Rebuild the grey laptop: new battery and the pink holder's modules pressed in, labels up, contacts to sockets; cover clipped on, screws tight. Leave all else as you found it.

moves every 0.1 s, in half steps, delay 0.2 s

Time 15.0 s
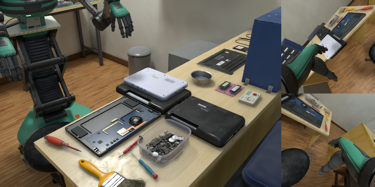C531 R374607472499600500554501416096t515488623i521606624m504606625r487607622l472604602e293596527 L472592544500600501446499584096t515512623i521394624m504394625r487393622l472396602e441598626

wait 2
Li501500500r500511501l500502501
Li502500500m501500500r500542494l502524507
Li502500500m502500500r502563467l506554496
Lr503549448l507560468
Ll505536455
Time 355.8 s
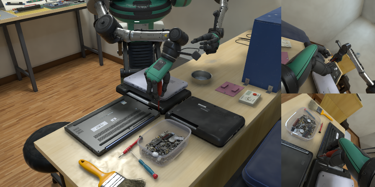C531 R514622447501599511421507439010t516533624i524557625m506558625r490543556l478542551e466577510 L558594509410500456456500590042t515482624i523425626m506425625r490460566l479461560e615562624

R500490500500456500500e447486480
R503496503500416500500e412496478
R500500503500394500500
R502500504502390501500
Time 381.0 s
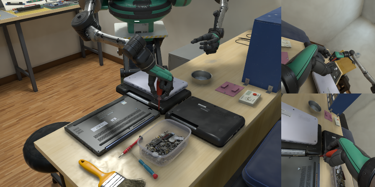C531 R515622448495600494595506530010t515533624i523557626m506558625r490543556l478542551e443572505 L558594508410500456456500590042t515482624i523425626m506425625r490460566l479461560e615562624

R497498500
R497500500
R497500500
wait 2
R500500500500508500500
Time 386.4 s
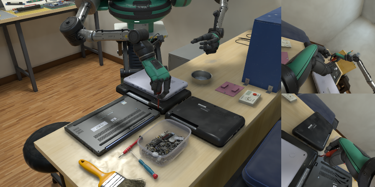C531 R514621448491600501578508437009t516533624i524558625m506557625r490543556l478542551e429578509 L558594509410500456456500590042t515482624i523425626m506425625r490460566l479461560e615562624

R498500499501390498500
R502498501503396497500e576466479
R503498503503434497500
R500498500498474499500t500516495
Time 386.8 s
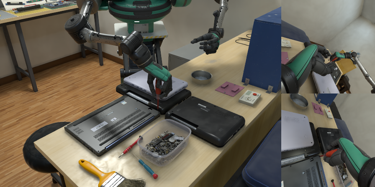C531 R514621448493600496599507511009t516533624i524558625m506557625r490543556l478542551e436575506 L558594508410500456456500590042t515482624i523425626m506425625r490460566l479461560e615562624

hold
R500498500500500500500
hold
hold
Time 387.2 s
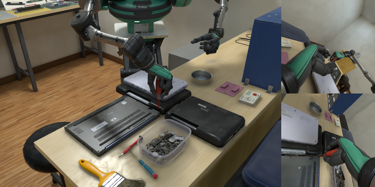C531 R514621448496600495595506531009t516533624i524558625m506557625r490543556l478542551e443571504 L558594508410500456456500590042t515482624i523425626m506425625r490460566l479461560e615562624

R500502497
R501504496
R501506496
R501506498
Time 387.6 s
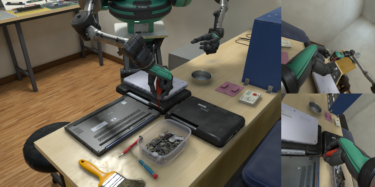C531 R514622448496600495595506531009t516533624i524558625m506557625r490543556l478542551e443571504 L558595508410500456456500590042t515482624i523425626m506425625r490460566l479461560e615562624

hold
hold
hold
R499498502
hold
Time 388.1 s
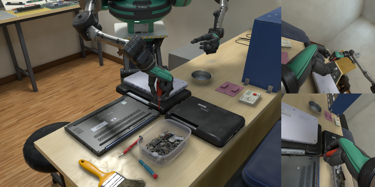C531 R515622447496600495595506531009t516533624i524558625m506557625r490543556l478542551e444571504 L558594508410500456456500590042t515482624i523425626m506425625r490460566l479461560e615562624

R497498500
R497498500
R497500500
R499502502t499515494
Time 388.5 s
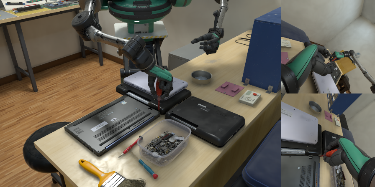C531 R514622447495600495595506531009t516533624i524558625m506557625r490543556l478542551e444571504 L558595508410500456456500590042t515482624i523425626m506425625r490460566l479461560e615562624

hold
hold
hold
R500500500500502500500
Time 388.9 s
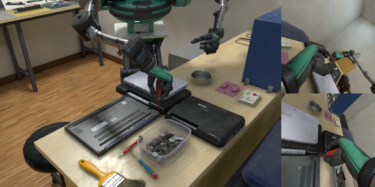C531 R514623448496600495595506531009t516533624i524558625m506557625r490543556l478542551e444572504 L558595508410500456456500590042t515482624i523425626m506425625r490460566l479461560e615562624

R500502500500514500500
R500504500500528500500
R500506500500542500500
R501506498500554500500
R500506500502566501500
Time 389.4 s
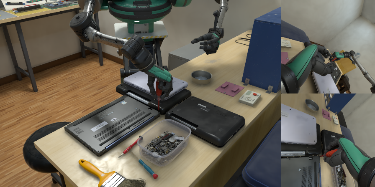C531 R514623448495600495598506521009t515533624i524557625m506557625r490543556l478542551e441573505 L558594509410500456456500590042t515482624i523425626m506425625r490460566l479461560e615562624

R500506500500576500500
R500508500500584500500
R499508502500586500500t504516495i499495498
R497506500500584500500
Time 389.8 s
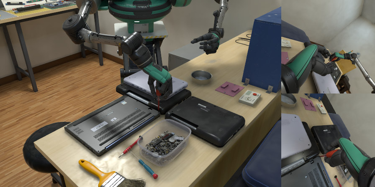C531 R515623447493600498597506476009t513533624i523556625m506557625r490543556l478542551e432576507 L558595509410500456456500590042t515482624i523425626m506425625r490460566l479461560e615562624

R497506500500578500500
R500506500499566502500
R499506502500552503500t506517495
R499506502502532501500
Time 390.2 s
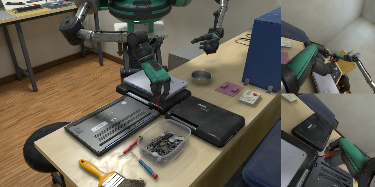C531 R514623447494600502567506426009t512533624i524556625m506558625r490543556l478542551e429578509 L558595509410500456456500590042t515482624i523425626m506425625r490460566l479461560e615562624

hold
Rt507516495
hold
Rt508520494i499494498m500489496
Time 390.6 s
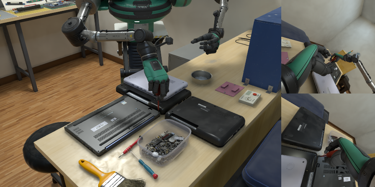C531 R514623448494600504547506412009t512533624i524556625m506558625r490543556l478542551e431579509 L558594509410500456456500590042t515482624i523425626m506425625r490460566l479461560e615562624

R502508501t508526490i498491496m499486493
R502510501500504500500t508527489i498490496
R502512501500526500500
R500512500502550501500
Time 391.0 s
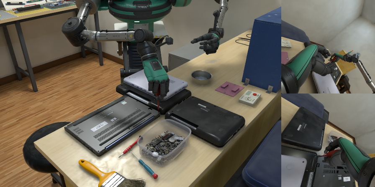C531 R514623448494600503547506412009t513533624i524556625m506558625r490543556l478542551e431579509 L558594509410500456456500590042t515482624i523425626m506425625r490460566l479461560e615562624

R502512501502562501500
R503512500500564500500
R502512501500566500500
R500510500500566500500t511526489i497491496
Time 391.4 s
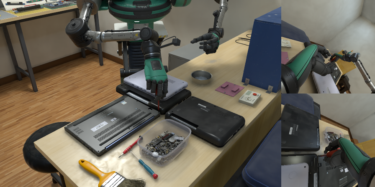C531 R514623448495600505520506402007t513534624i525555624m504557624r490543556l478542551e436580509 L558594509410500456456500590042t515482624i523425626m506425625r490460566l479461560e615562624

R500510500500566500500
R500512500500562500500
R500512500500548500500t505526489i496487495m501490495
R500510500502532501500
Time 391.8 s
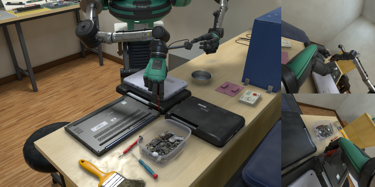C531 R514623448498600506473506404007t517534624i525557625m504555624r490543556l478542551e446582509 L558594509410500456456500590042t515482624i523425626m506425625r490460566l479461560e615562624

R498510499502524501500
R498510499502522501500t501525490i497485494m501492496
R500510500500522500500
R500512500500524500500
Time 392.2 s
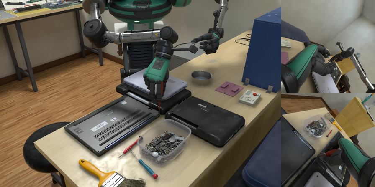C531 R515623448500600507449506414007t519534624i524559625m504554624r490543556l478542551e454581509 L558594509410500456456500590042t515482624i523425626m506425625r490460566l479461560e615562624

R500510500500540500500
R500510500502550501500t499526489
R500510500502536501500
hold
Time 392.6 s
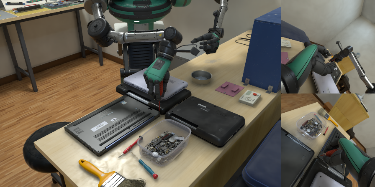C531 R515623448502600506432506427007t519534624i525558625m505554624r490543556l478542551e459580510 L558594509410500456456500590042t515482624i523425626m506425625r490460566l479461560e615562624

R497512500500504500500
hold
Rt498525489
R500508500t498524490i496487495m500493496
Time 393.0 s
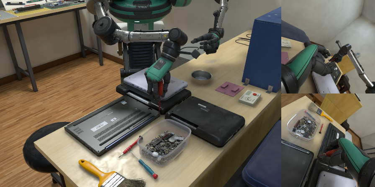C531 R515623448502600506421505438007t519534624i525558625m505554624r490543556l478542551e464579510 L558594509410500456456500590042t515482624i523425626m506425625r490460566l479461560e615562624

R500498500t497521492i497488496m500494497e497488495
R498486499502492501500t497519493i497489496m500495497e486478486
R497484497502456501500t496518494m501495497e446480477
R497492500503416500500t497516494i497489496e411494480
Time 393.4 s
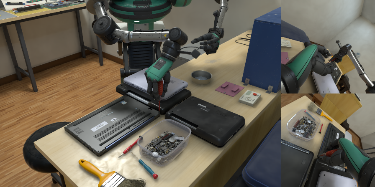C531 R515622448502600506422505438007t518534624i525559625m505555624r490543556l478542551e464578510 L558594509410500456456500590042t515482624i523425626m506425625r490460566l479461560e615562624

R494500501504394501500i497490497e398502487
R497500500503390500500t498515495
R498498499503390500500
R501496498503390500500m500494497
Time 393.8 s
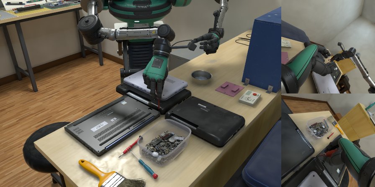C531 R514621448497600508470506405009t516534624i524559626m506556625r490543556l478542551e449576506 L558594509410500456456500590042t515482624i523425626m506425625r490460566l479461560e615562624

R500498500503388500500
R500498500500388500500
R500498500500390500500
R503496500500390500500
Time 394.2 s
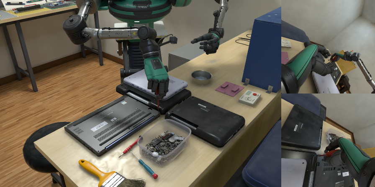C531 R514621448490599505547509412009t515533624i524558626m506556625r490543556l478542551e433576507 L558594508410500456456500590042t515482624i523425626m506425625r490460566l479461560e615562624

R503496500501390498500
R503498500500390497500
R502500501498390499500
R500498503498396499500
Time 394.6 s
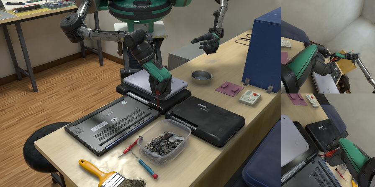C531 R514621447488599498595511472009t515533624i524558626m506556625r490543556l478542551e431574507 L558594508410500456456500590042t515482624i523425626m506425625r490460566l479461560e615562624

R503496503500434497500
R502498501
R499500502500496500500t499513496i499492497m500495498
Rt499510497i499493498m500496498
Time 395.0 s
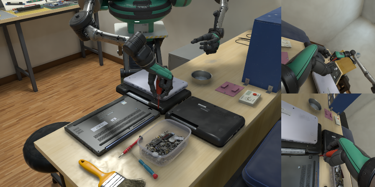C531 R514621448493599491595509530009t515533624i524558626m506556625r490543556l478542551e441571504 L558595508410500456456500590042t515482624i523425626m506425625r490460566l479461560e615562624

hold
R501500498
R501502498
R503504500
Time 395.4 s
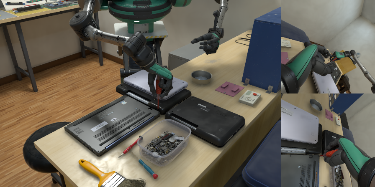C531 R514621448493599491595509531009t514533624i524558626m505557625r490543556l478542551e442571504 L558594508410500456456500590042t515482624i523425626m506425625r490460566l479461560e615562624

R503504500
R501506498
R500504500t501511497
hold
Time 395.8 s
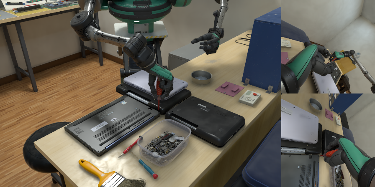C531 R515622447493599491595509531009t514533624i524557626m505557625r490543556l478542551e443571504 L558595508410500456456500590042t515482624i523425626m506425625r490460566l479461560e615562624

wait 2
R499500502
R500500503
Rt502511497i498494497
hold
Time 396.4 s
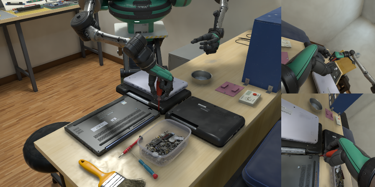C531 R515623448493599491595509531009t514533624i524557626m505557625r490543556l478542551e443572504 L558595508410500456456500590042t515482624i523425626m506425625r490460566l479461560e615562624

hold
hold
R499498502
R499496502
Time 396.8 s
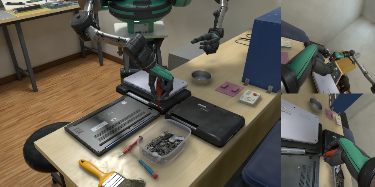C531 R515623448493599491595509531009t515533624i524558625m505557625r490543556l478542551e442572504 L558595508410500456456500590042t515482624i523425626m506425625r490460566l479461560e615562624

hold
R499498502
R499500502
R500502500
R500502500
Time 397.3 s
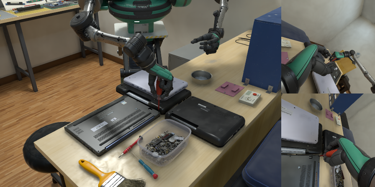C531 R514622448493599491595509531009t515533624i524558625m505557625r490543556l478542551e442572504 L558595508410500456456500590042t515482624i523425626m506425625r490460566l479461560e615562624

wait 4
R500502500
hold
hold
R498500499t502513495i498491497m500495497
Rt502515495m500494497
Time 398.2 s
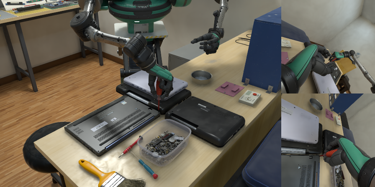C531 R515623448493599491595509531009t515533624i524558625m505557625r490543556l478542551e442572504 L558594509410500456456500590042t515482624i523425626m506425625r490460566l479461560e615562624

Rt502515495i497490497m500493497
hold
hold
hold
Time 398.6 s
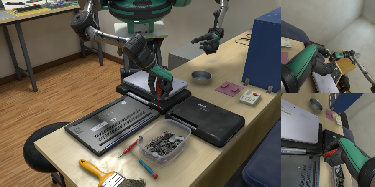C531 R514623448493599491595509531009t515534624i524558625m505557625r490543556l478542551e442572504 L558595508410500456456500590042t515482624i523425626m506425625r490460566l479461560e615562624

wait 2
R498502499t503522491i497486494m500490495
R500506497t503525490i497485494m500489494
R500508497t503526489
R498510499
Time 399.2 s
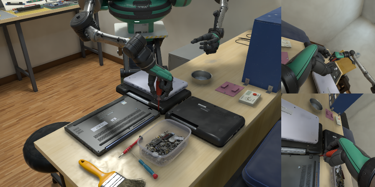C531 R514623448493599491595509531008t516534624i523558625m505556625r490543556l478542551e442572504 L558594509410500456456500590042t515482624i523425626m506425625r490460566l479461560e615562624

R498512499
hold
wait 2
R498514499500506500500
R498514499500514500500
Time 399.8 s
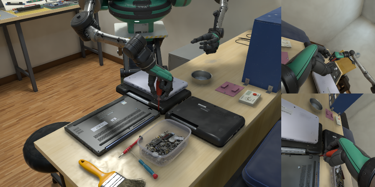C531 R514623448494599491595509531008t516534624i523558625m505556624r490543556l478542551e443572504 L558594509410500456456500590042t515482624i523425626m506425625r490460566l479461560e615562624

R498512499499522502500
R498514499500524503500
R497514497502524501500
R497514497500524500500t501526490i497485494
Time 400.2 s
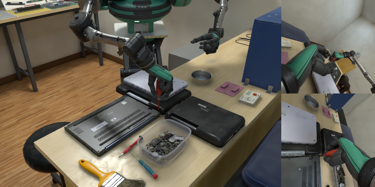C531 R515623448492599491598510520008t516534624i523558625m505556624r490543556l478542551e440573505 L558594509410500456456500590042t515482624i523425626m506425625r490460566l479461560e615562624

R496514499500524500500
R496514499500524500500
R497514497500520500500
hold
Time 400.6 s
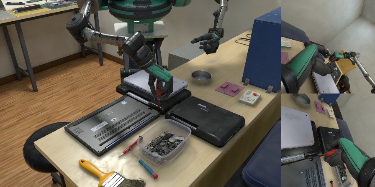C531 R515623448491599493600509503008t516534624i523558625m505556624r490543556l478542551e437574506 L558594509410500456456500590042t515482624i523425626m506425625r490460566l479461560e615562624

hold
R497514500
hold
hold
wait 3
